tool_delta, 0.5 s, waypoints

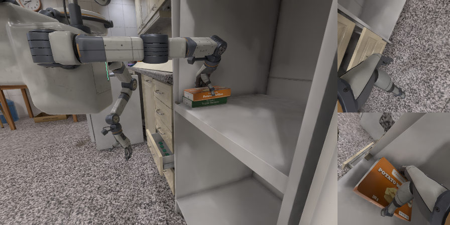R 170 140 742, 20 98 8, -32 -1 95, 96, tips 16 -22 118, 20 114 119, 5 112 122, -12 111 120, -28 105 102. L -317 522 822, -40 91 9, -90 -41 17, 96, tips 15 12 123, 21 -106 124, 4 -106 125, -13 -107 122, -28 -104 102. Camera 959, -1 31 95, 100 3 0

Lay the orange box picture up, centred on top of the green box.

R498500506500499500500t496507503i502491504m499495500r500492502l500501500 L500500500
